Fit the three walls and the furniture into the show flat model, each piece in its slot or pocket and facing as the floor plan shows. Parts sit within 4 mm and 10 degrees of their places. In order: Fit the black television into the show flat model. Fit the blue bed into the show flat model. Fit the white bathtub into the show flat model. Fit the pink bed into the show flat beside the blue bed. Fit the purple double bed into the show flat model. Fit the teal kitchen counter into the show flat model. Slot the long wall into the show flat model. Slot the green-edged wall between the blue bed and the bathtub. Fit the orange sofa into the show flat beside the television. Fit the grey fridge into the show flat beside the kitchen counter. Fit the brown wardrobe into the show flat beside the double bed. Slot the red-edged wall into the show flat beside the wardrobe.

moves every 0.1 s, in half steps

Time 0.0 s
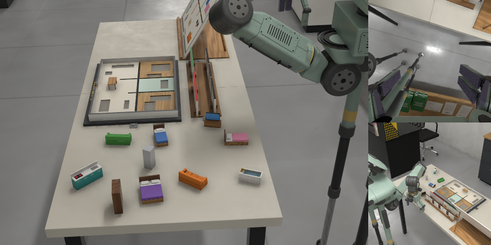C534 R581654623499600501470499595120e525623560

hold
B505500500
B514499500
B521498500
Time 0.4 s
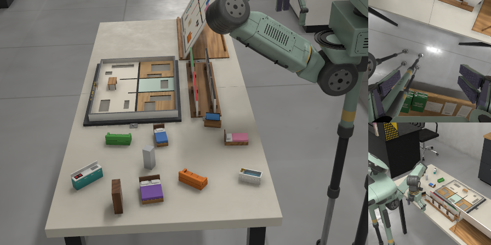C534 R578653623498600501470499595120e522623560

B519498500
hold
hold
hold
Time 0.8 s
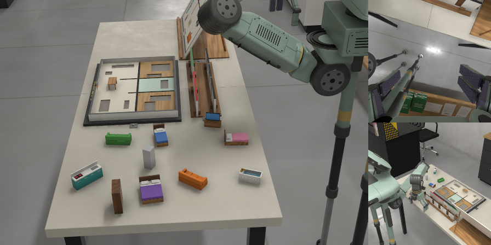C534 R574653624499600501470499595120e517623560

hold
hold
hold
R479504492500502500460
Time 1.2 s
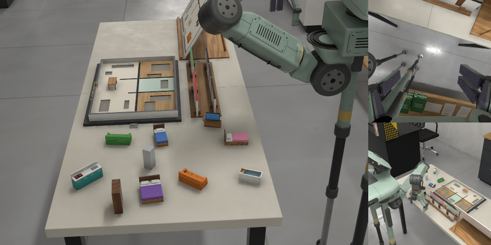C534 R574654623499600501470499595120e518623560

R454510481500506500460
R429514465500510500460e484540434
R410516450500512500460e496536396
R405516433500514500460e511534377
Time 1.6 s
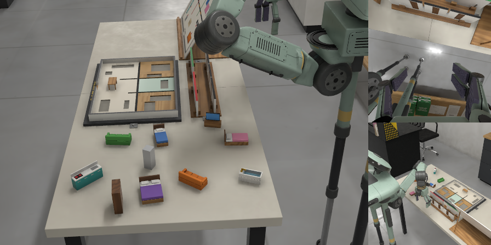C534 R560656617499600501476499597098e515631546

R409518421500516500460e533522366
R416516414499518502460e556508358
R427516407499518502460e576502362
R437518400497518500462e591500368
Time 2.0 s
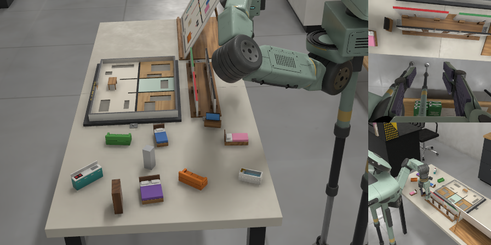C534 R539661595500600501490499600057e526635516

R446518394497518500500e605498379
R456518391499520502500e616500391
R461518390499522502500e615506410
R448522398497522500500e598506433
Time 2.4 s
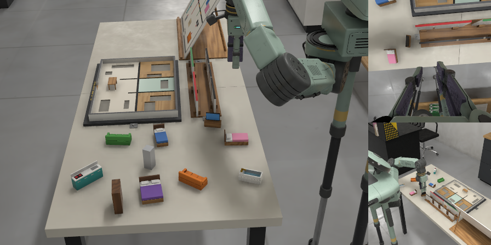C534 R529665571500600501506499600033e550636492

R433524409497520500500e575506455
R428532415500516500500e562504469
R433540422499514502500e549506476
R451544445499512502500e526514484
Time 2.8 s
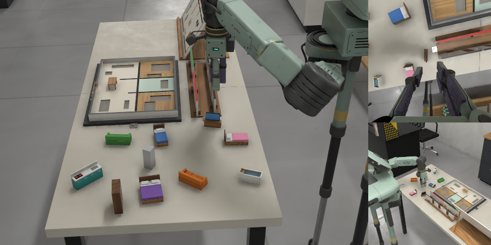C534 R516671555501600501517499599033e564638483

R471542472499508502500e505522489
R488526489
hold
R499500502
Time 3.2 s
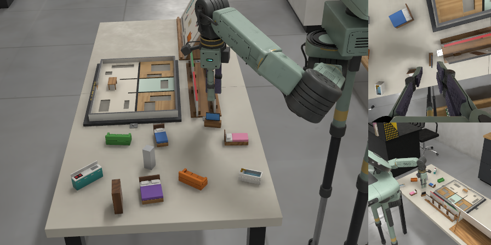C534 R512677551500600500520500598033e565641482

hold
hold
hold
R500526503
R501550506
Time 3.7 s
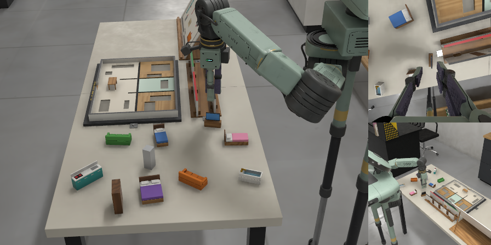C534 R512678551500600500520500598033e565642481

R503560507
R503554507
R502534504
hold
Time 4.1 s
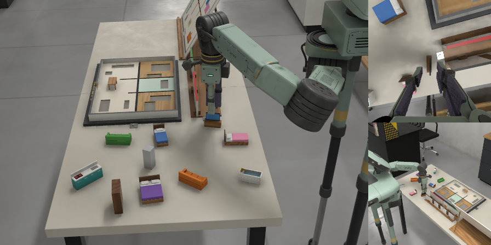C534 R513690552500600500520500598033e564646480

hold
hold
hold
R501512498
R501524498500498500500
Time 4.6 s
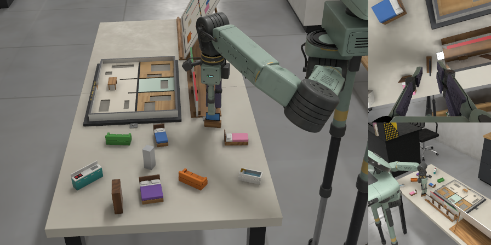C534 R513690552500600500520500598033e565647480

R501536498
R500542500
R500536500
R500524500
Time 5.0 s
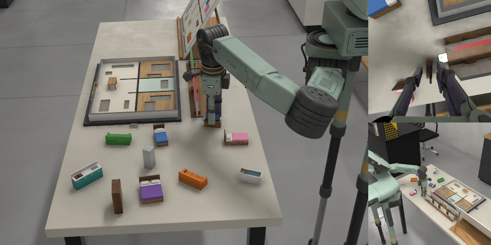C534 R513699552500600500519500598033e565651479

R500512500
hold
hold
R500498500500500500477
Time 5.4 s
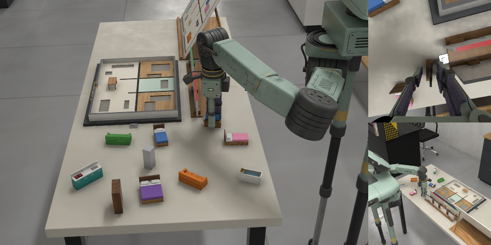C534 R513701552500600500519500598033e565651479

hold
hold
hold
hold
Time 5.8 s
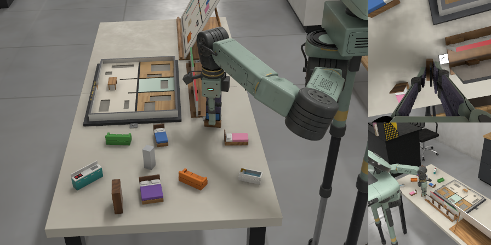C534 R513701552500600500519500598015e565651479

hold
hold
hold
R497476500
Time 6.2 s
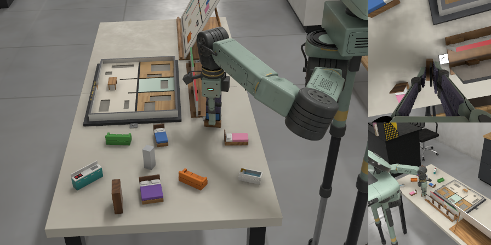C534 R513700552500600500519500598015e565651479

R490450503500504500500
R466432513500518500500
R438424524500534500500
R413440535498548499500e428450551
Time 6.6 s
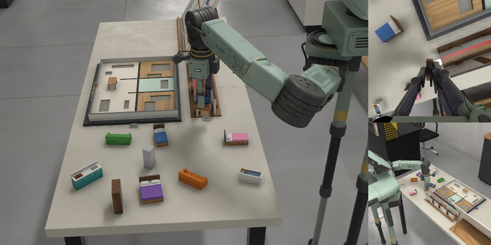C534 R505687555500600501532500595015e558645483

R396462541499558502500e416464560
R385482545499566502500e407494563
R385496545499570502500e406516565
R384502544500572503500e411520571
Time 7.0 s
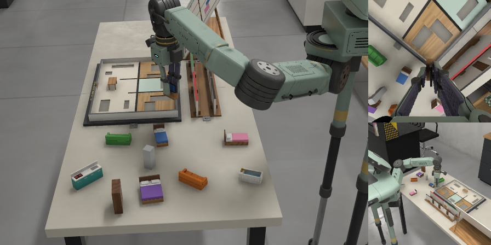C534 R478681566501600500577499564015e538642498

R384504544500570503500
R385512545500566503500e434496581
R385520545499564502500e439494587
R401536537499554504500e446516574
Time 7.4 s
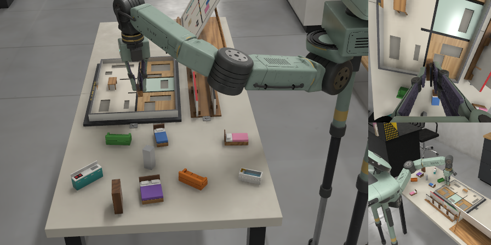C534 R454684575502600500598499520015e522643516

R416554530499544504500e456532560
R450556518500524503500
R481544506500508503500
R496526499
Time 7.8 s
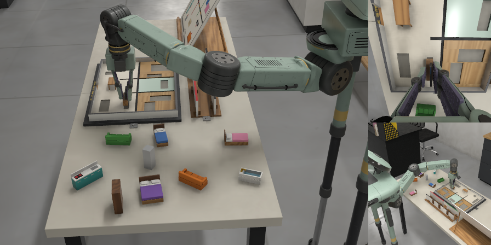C534 R445694579500600500600500505015e515649524

hold
hold
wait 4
R500502500498500499500
R502504501500500497500
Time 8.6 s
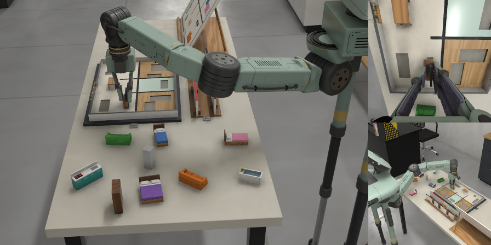C534 R445695578500600499600500505015e515650524

R502508501
R500510500
R498510499
R500508500
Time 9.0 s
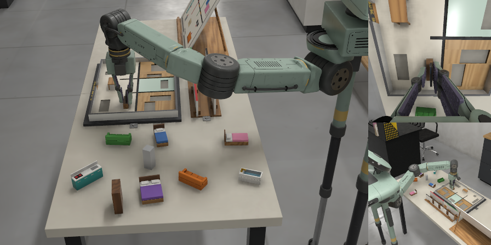C534 R445697579501600500600499505015e515651524

hold
hold
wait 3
R500502500498500499512
hold
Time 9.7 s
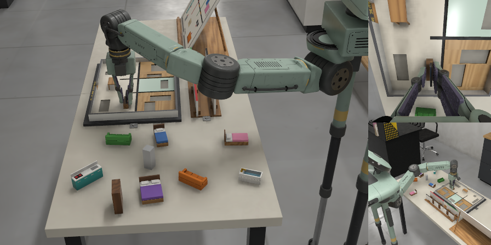C534 R445697579501600500600499505015e515651524

hold
hold
hold
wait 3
R500478500
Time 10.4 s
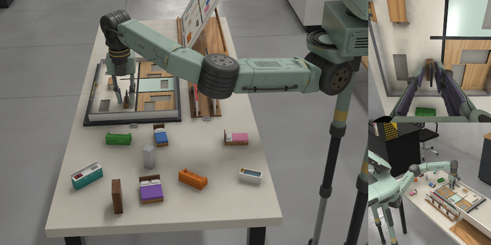C534 R445697579501600499600499505027e515651524

R501456498500500500524
R511436485
R522428469500498500500
R540446442500494500500
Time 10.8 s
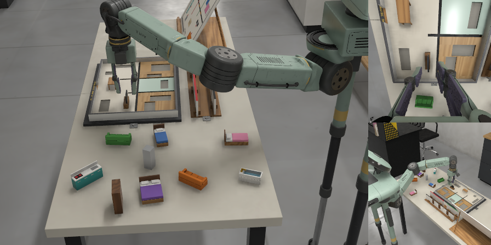C534 R448685575501600499600499506039e518644523

R553472420500492500500
R563488407500490500500
R564496408500490500500
R563504410500490500500
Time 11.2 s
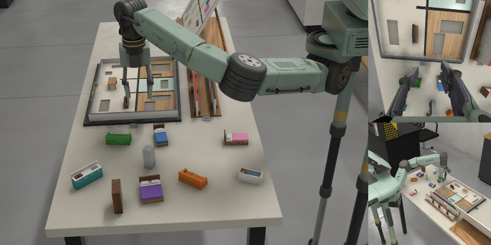C534 R461680557500600499599500512051e531642505

R563516407501490498500
R557534415501492498500
R549550426500492500500e572502446
R530552455e551496468
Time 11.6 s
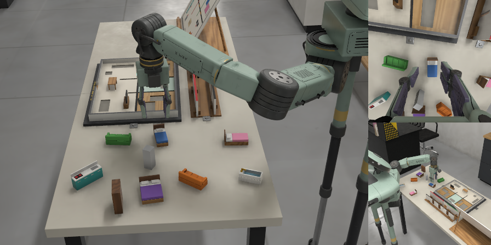C534 R473687538499600500598501519051e547644490

R514546481500498497500e522508484
R504528495
hold
R500500500
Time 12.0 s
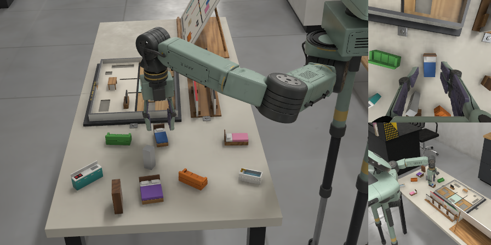C534 R475693536500600500598500520051e550646488

hold
hold
R500510500
R501522498
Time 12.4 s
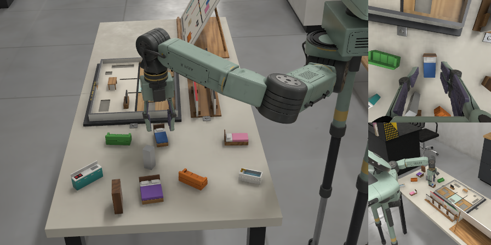C534 R475694536500600500598500520051e550646488

R501532498
R500534500
R500530500
R500522500
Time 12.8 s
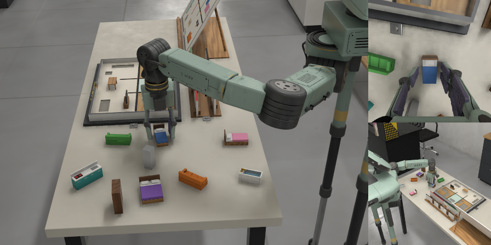C534 R475702536501600499598500520051e550649487

hold
R500502500
R500500500502500501477
hold
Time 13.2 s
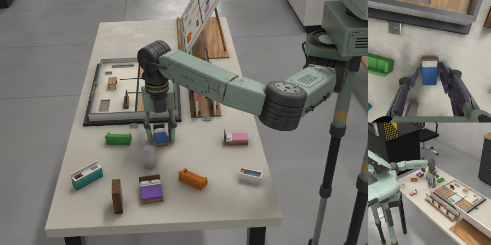C534 R475703536500600500598500520051e550650486

R500500500500500500500
hold
hold
hold
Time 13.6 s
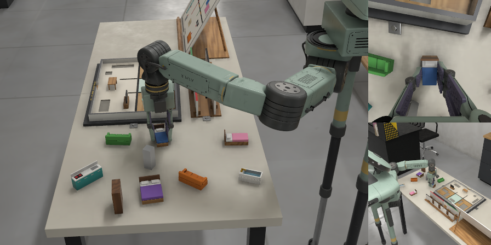C534 R475703536500600500598500520033e550650486

hold
hold
R499480504500502500500
R501460513500508500500
R499450539500532500500
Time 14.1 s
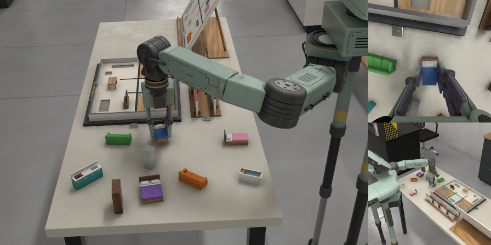C534 R475698537500600500598500517033e549648487

R496454564500558500500
R495468575498570499500
R495482575500574500500
R497492572500574500500
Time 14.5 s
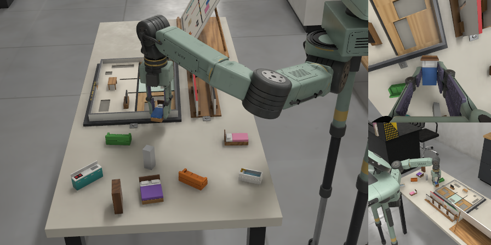C534 R474691550500600499597500474033e540646494

R497498569500574500500
R497500569500578500500
R497502569500576500500e464498536
R495504571503574500500e469482539
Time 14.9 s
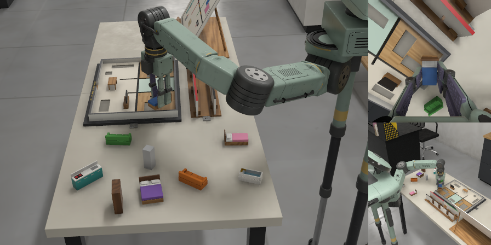C534 R473690566500600499567499426033e532647502

R495506575503576500500
R496512576502572501500
R497518572500562500500
R498524550500540500500
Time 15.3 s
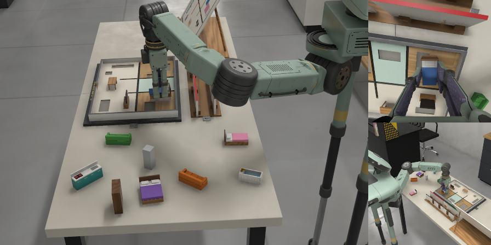C534 R472693584500600500513500401033e523648511

R500524524502516501500
R499516509502506501500
R499506502
hold
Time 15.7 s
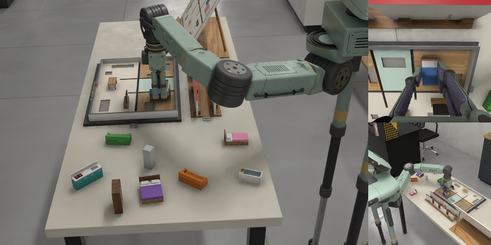C534 R472697587500600500504500400033e522650513

hold
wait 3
R500502500
R500504500
R500508500
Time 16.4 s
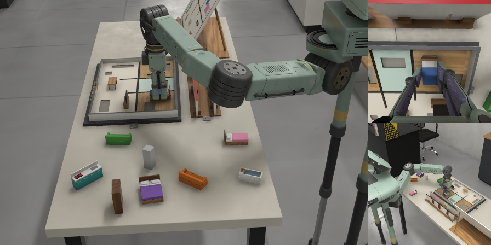C534 R472697587500600500505500400033e522650513

R500508500
R500508500
R500508500
hold
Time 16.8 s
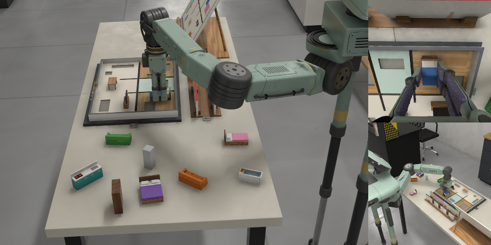C534 R472699587500600500505500400033e521651513

hold
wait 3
R500500500499500502512
hold
hold
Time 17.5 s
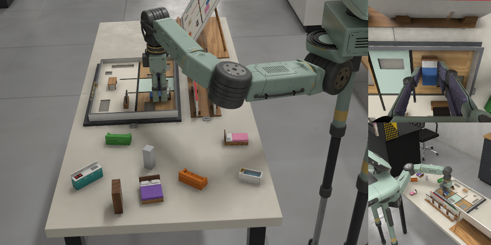C534 R472699587499600499505500400043e522651513

hold
hold
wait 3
R500478500
R504452495500498500530
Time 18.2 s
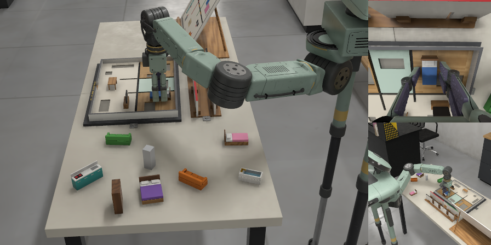C534 R472697587499600500505500400045e522650513

R519432474500492500500
R535430449501486498500
R550446420501478498500
R561472406498472499500
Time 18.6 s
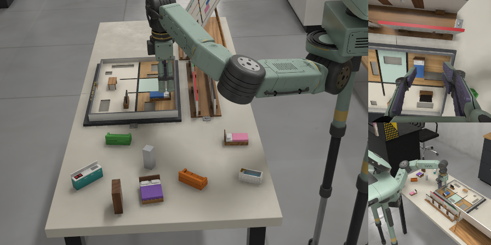C534 R479684577499600500515500401064e530644505

R567488398498468499500
R567498398500466497500
R566500395501462498500
R565500397500460500500e622476441
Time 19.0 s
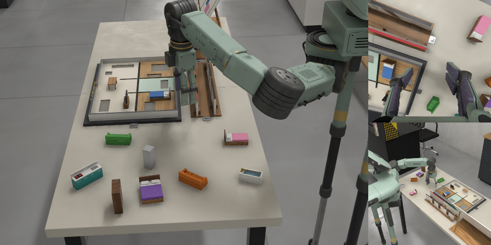C534 R493682554499600500540500408075e550644488

R569502395500458497500e632468450
R569500395500458497500
R568500396500458497500
R566500399500460497500
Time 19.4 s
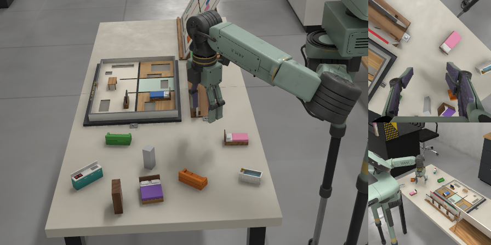C534 R508682531500600500567500426075e579641478

R567500398498460499500e616512483
R568502396500460500500e628486501
R568504396500462500500e625484512
R566510399498466499500e608506512
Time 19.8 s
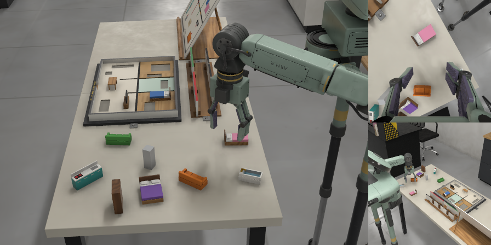C534 R523682509499600500586501449075e606641477

R561530403498472499500e587528509
R555546414498476499500e576536508
R536554444498484499500e549536504
R514550478498492499500e520526500
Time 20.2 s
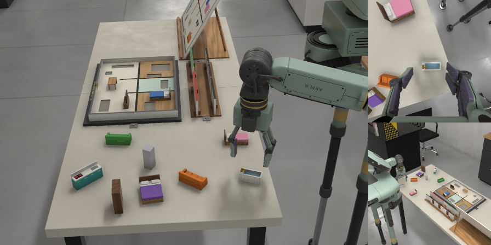C534 R535691491500600500594500465075e622648479

R503532492e506512499
R501510498500500500500
hold
hold
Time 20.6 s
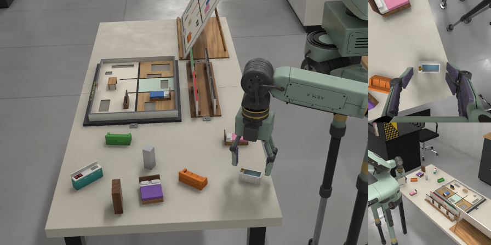C534 R535695490500600500594500466075e623650479

hold
R498516499
R498534499
R498538499
